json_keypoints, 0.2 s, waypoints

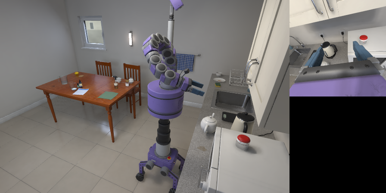R 364 -344 654, 92 25 -31, 24 -97 -6, 94. Base. Camera 497 -1316 1078, -43 78 -45, 88 47 -2
{"arm": {"points": [254.1, -374.1, 690.9, 350.4, -289.0, 657.5, 378.3, -399.3, 651.1]}, "base": [0.0, 0.0, 0.000]}

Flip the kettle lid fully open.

{"arm": {"points": [253.9, -373.8, 690.5, 350.2, -288.7, 657.1, 378.1, -399.0, 650.7]}}
